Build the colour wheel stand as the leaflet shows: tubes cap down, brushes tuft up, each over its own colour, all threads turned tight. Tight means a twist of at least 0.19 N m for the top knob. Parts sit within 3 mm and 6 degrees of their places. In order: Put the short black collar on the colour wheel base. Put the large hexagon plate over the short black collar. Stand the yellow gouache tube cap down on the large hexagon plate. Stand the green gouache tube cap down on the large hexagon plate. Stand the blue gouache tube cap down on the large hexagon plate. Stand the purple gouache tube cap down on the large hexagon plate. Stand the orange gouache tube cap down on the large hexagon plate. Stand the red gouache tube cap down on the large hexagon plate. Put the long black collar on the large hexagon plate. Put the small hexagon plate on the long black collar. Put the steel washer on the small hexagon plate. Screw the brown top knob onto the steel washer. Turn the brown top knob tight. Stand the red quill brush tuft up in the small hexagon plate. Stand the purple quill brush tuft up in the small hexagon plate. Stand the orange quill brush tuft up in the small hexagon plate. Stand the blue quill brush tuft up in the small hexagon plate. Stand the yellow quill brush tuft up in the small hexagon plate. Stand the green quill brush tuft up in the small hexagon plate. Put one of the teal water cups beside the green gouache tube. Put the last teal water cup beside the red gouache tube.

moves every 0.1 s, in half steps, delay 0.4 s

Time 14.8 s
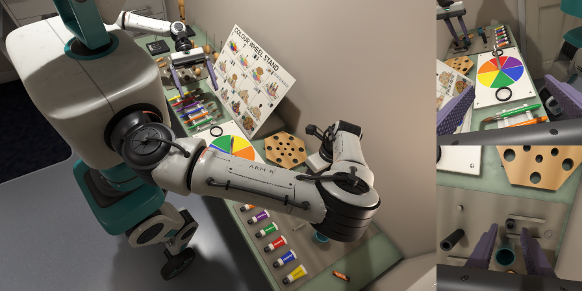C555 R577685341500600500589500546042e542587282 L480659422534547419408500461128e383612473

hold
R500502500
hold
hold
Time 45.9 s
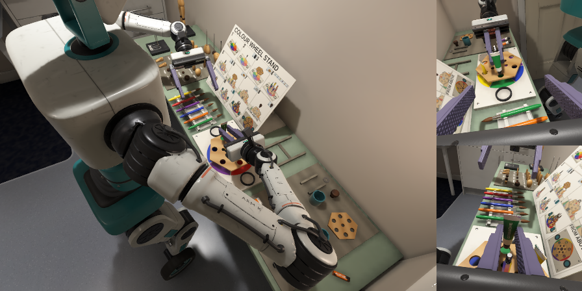C555 R503673390458541581589500546022e533611269 L480659422534547419408500461128e383612473

R499528498
R500526500
R500524500
R500522500
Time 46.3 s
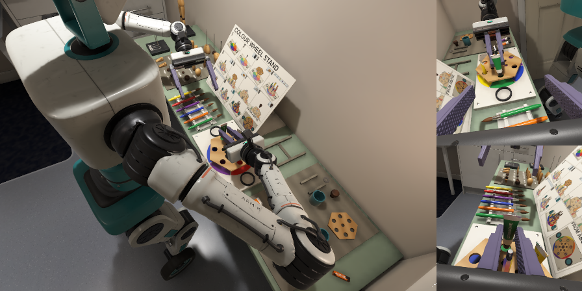C555 R503676390458542581589500546022e533612269 L480659422534547419408500461128e383612473

R500516500
R501508502
R500504500
hold
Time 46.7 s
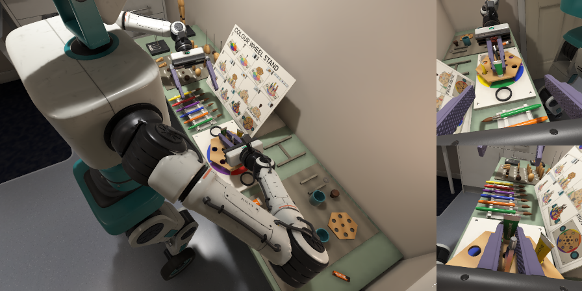C555 R503681390458541581589500546022e532616270 L480659422534547419408500461128e383612473

hold
hold
R500500500500500500515
hold
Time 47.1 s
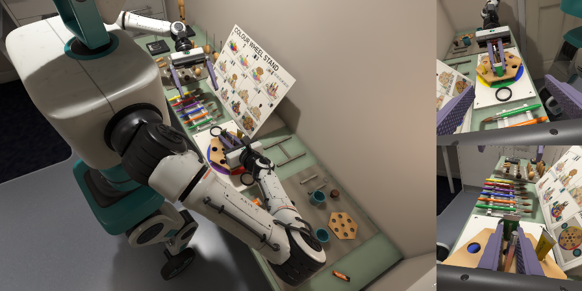C555 R503684390458541581589500546022e531617271 L480659422534547419408500461128e383612473

hold
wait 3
R502496496
R506490491
R511478482
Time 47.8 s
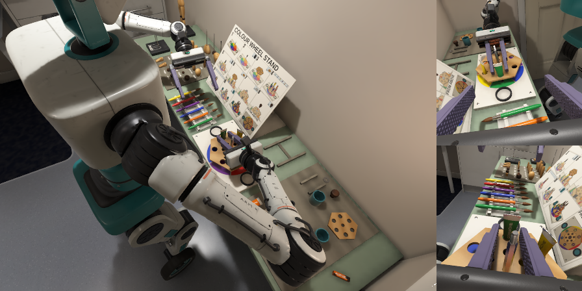C555 R503684390458542581589500546037e531617271 L480659422534547419408500461128e383612473

R516464468
R524450452
R529440439
R535446427
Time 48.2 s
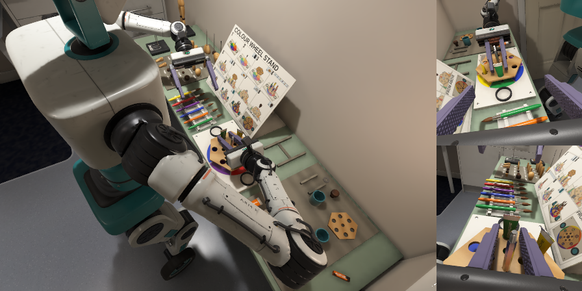C555 R503682388458542581589500546037e531616270 L480659422534547419408500461128e383612473

R541462415500498500500
R547484406496502498500
R552508399490508497500
R555522397478518494500
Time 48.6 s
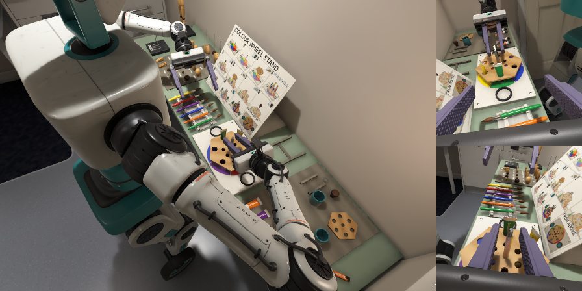C555 R509671376458542581589500546037e528606260 L480659422534547419408500461128e383612473

R555530400463532487500e449430458
R549530414456538488500e449432465
R540522433457536492500e465444483
R533520443458534494500
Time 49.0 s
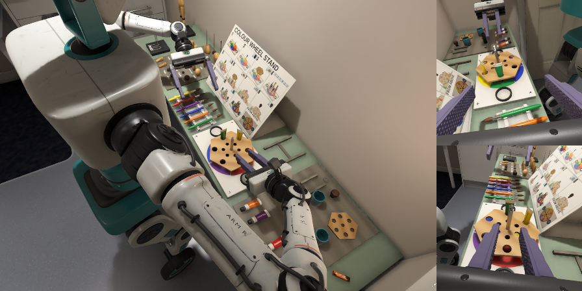C555 R520669355463548580591501542037e520593249 L480659422534547419408500461128e383612473

R531516447458534494500
R528514447459532498500
R525514447462532503500e516452528
R522514446462532503500e515472524
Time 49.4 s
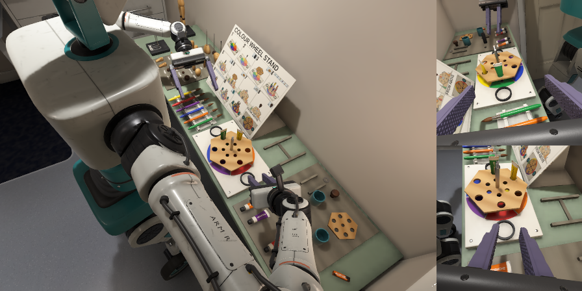C555 R530675337488573567599502515037e511579242 L480659422534547419408500461128e383612473

R527516435453538507500
R534520418441550514500
R537520408438554521500
R532516412442552526500
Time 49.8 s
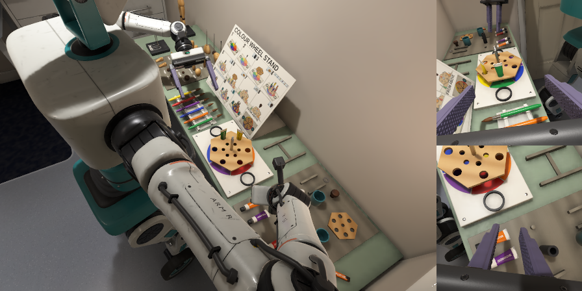C555 R536678326502590543600502491037e512566246 L480659422534547419408500461128e383612473

R524512418447550529500
R519510421452548533500
R512508426456548538500
R507508432461546541500e517628550
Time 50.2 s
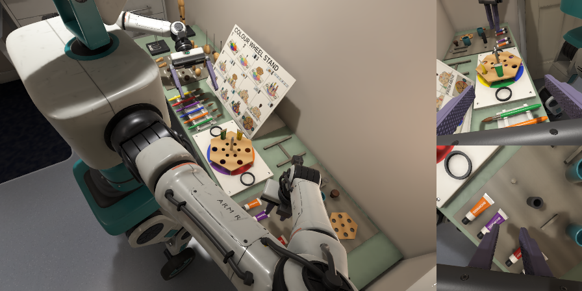C555 R543682308498600501589502455037e518572249 L480659422534547419408500461128e383612473

R506508441464542542500e531574562
R507504455472532536500e537528557
R506500471482522526500e534498542
R505498484490512513500e522488523
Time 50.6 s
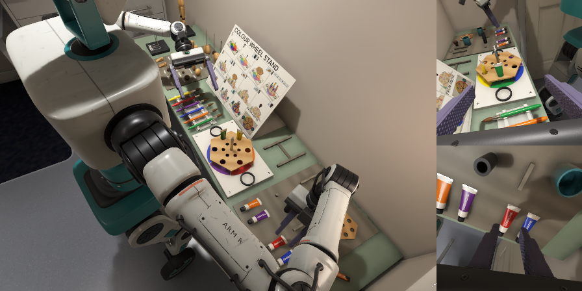C555 R547683291468591474566502425037e521604251 L480659422534547419408500461128e383612473

hold
R500500500500500500500
hold
R500502500
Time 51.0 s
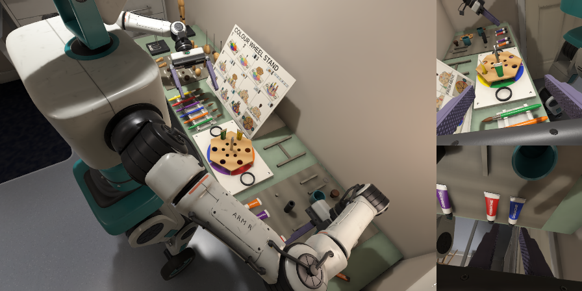C555 R549684282441575469547500412037e528613262 L480659422534547419408500461128e383612473

R502510499
R502524499e506498508
R500538497
R503548498
R502542499
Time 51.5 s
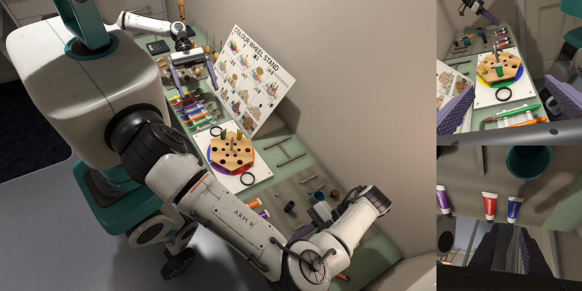C555 R549684282441574469546500411037e529612263 L480659422534547419408500461128e383612473

R502526499500500500475
R500512500
hold
R500500500
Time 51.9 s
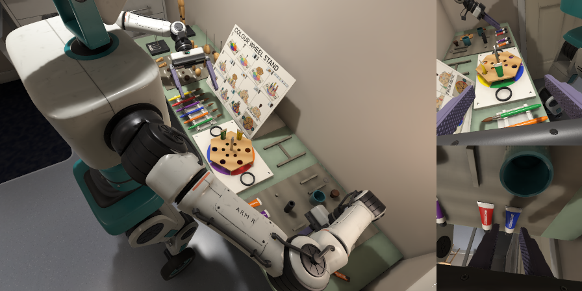C555 R549692281440574469546500411037e530614266 L480659422534547419408500461128e383612473

hold
R500492500
R500482500
R499470506502496496500
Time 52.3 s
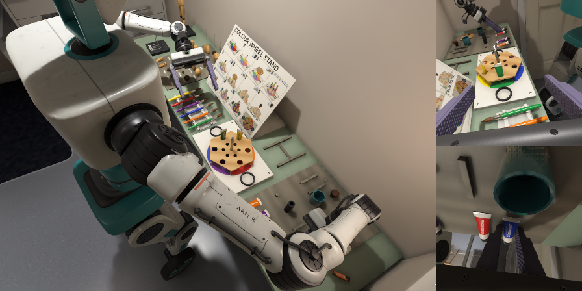C555 R549695281440574469546500411023e530616267 L480659422534547419408500461128e383612473

R495458514505488494500
R487456532510472487500
R478462554517456480500
R469470573527442473500
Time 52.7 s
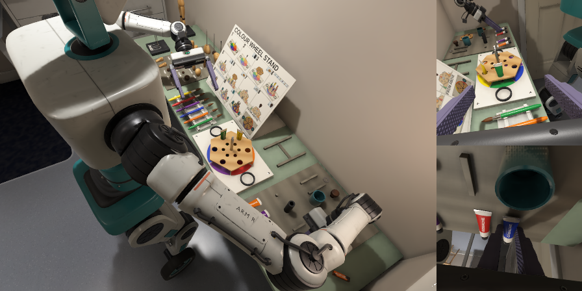C555 R549693281441574469546500411022e530615266 L480659422534547419408500461128e383612473

R464476586536432471500
R460480597542428476500
R457482607546424481500
R453482612550422488500
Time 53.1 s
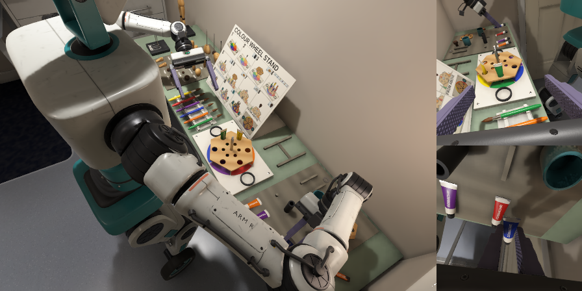C555 R547686287453581465560501420022e528607259 L480659422534547419408500461128e383612473

R449480612554422495500
R446480612554422502500
R442478613554422510500
R437476614553422518500
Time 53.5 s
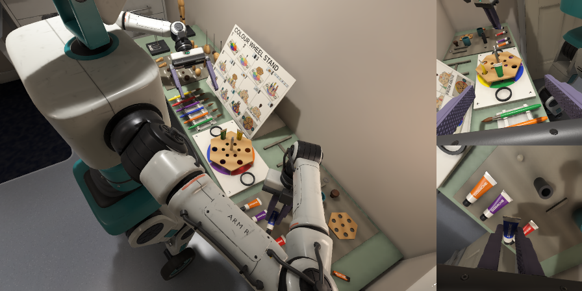C555 R539680306488596474592501462022e524599253 L480659422534547419408500461128e383612473

R435474610548422524500
R435472608544422529500
R432472603539422536500
R430478597533422541500
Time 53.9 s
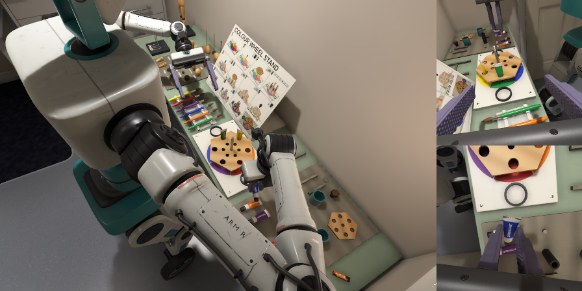C555 R526675333494599514596502528022e522594251 L480659422534547419408500461128e383612473

R429486590526424545500e539604643
R437502576518432541500
R450518560514444532500
R465526541509462523500
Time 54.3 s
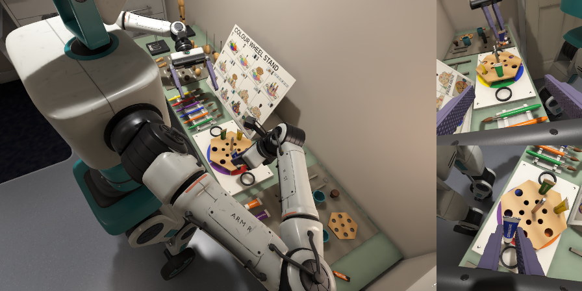C555 R511669356458585531562502578022e529609261 L480659422534547419408500461128e383612473

R482524523504480512500
R493518510501492504500
hold
hold
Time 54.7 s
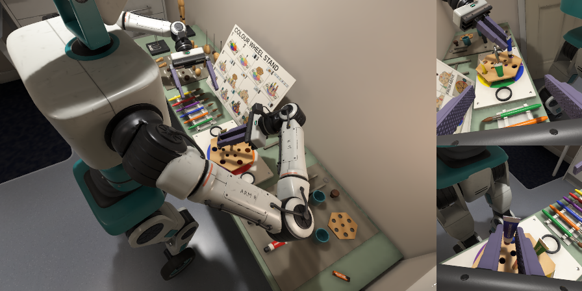C555 R497670373422562511514501599022e534629293 L480659422534547419408500461128e383612473

R502502499500500500500
R502504499
R499508498497498500500
R499516498
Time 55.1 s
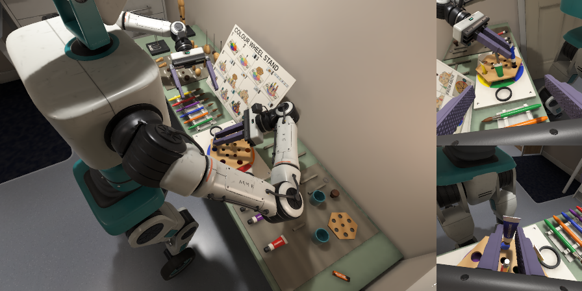C555 R495673376418557504504500600022e533632301 L480659422534547419408500461128e383612473

R502524499
R502528499
R500528500
R500526500
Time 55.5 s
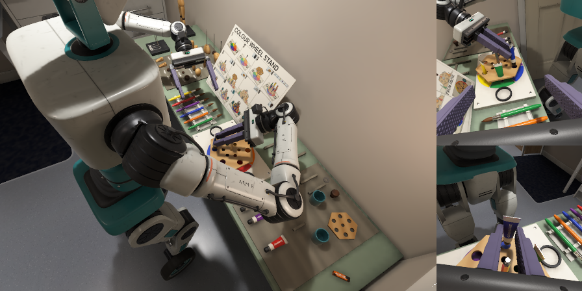C555 R495674376418557503504501600022e533632301 L480659422534547419408500461128e383612473

R501520502
R501514502
R498510501
R498506501
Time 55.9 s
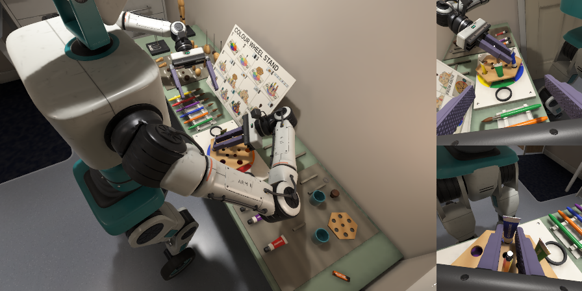C555 R495680376418557502503501600022e532634302 L480659422534547419408500461128e383612473

R500502500
hold
hold
R500500500500500500515
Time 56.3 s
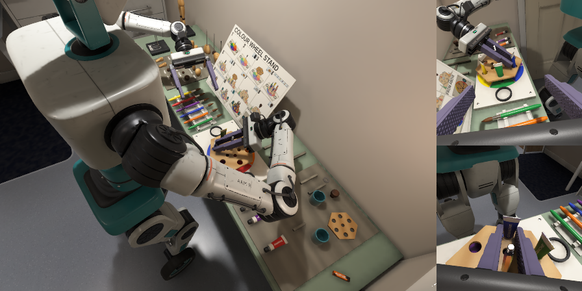C555 R495683376418557502503501600022e531635303 L480659422534547419408500461128e383612473

hold
hold
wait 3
R503496500
R509488498
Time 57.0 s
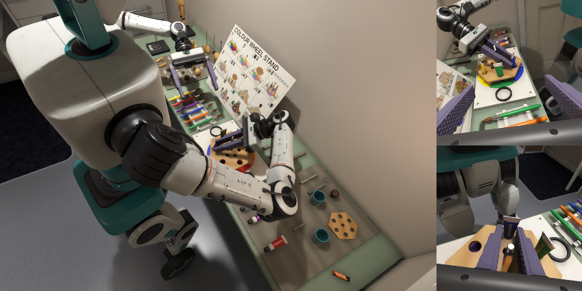C555 R495684376418557502503501600035e531635303 L480659422534547419408500461128e383612473

R522474499499504498500
R537460500498508494500
R556450498498520487500
R575444497495536476500
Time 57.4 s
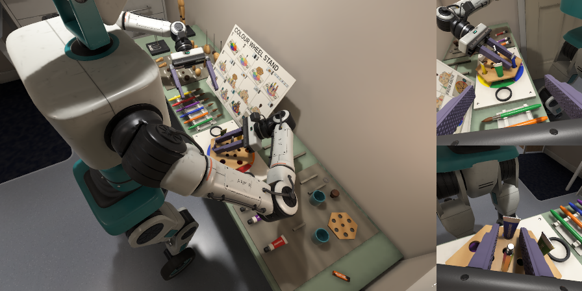C555 R495683376418557502503501600037e531635303 L480659422534547419408500461128e383612473

R591454492489552466500
R602472487485564459500
R607494480478572457500
R606514471472576459500
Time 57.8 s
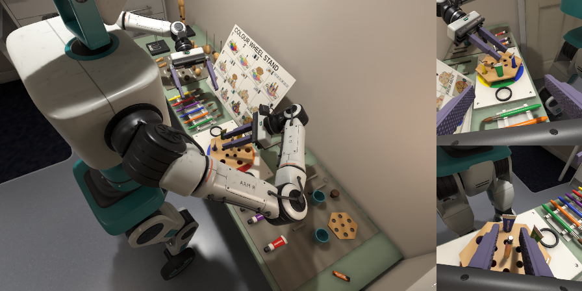C555 R505674376423563511515502599037e534630299 L480659422534547419408500461128e383612473

R597524463464576462500
R586526454459578468500
R570526443454578474500
R554526432449578481500
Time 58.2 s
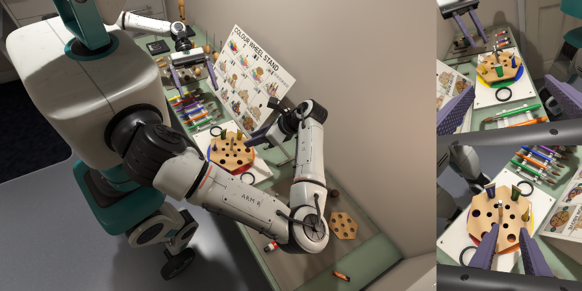C555 R528669372459586530562503579037e536618282 L480659422534547419408500461128e383612473

R537524425447578489500
R519522419446578498500
R501520410445576506500e509504536
R484518405445576513500e511480519
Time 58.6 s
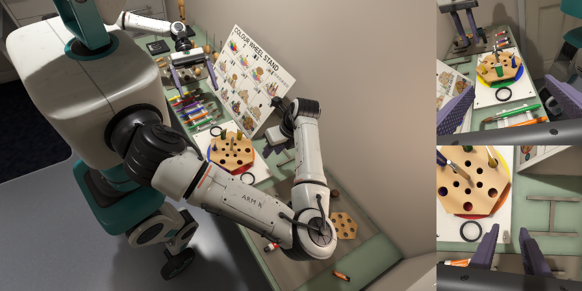C555 R546675361494599512595502530037e537613278 L480659422534547419408500461128e383612473

R470516403450576520500e514460505
R459514401453578527500e507470492
R454512407459574533500e496496481
R451510417468566534500e489510471
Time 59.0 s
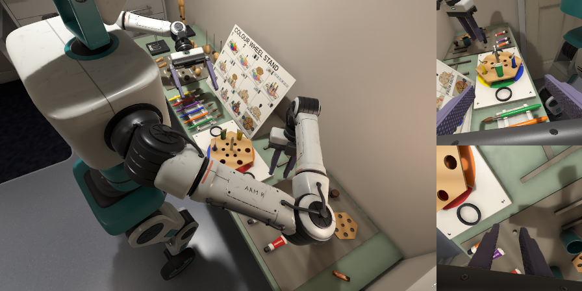C555 R548680342489596475595503470037e539614285 L480659422534547419408500461128e383612473

R458508434476554528500
R472506456484538519500
R484502475491520512500
R493500490
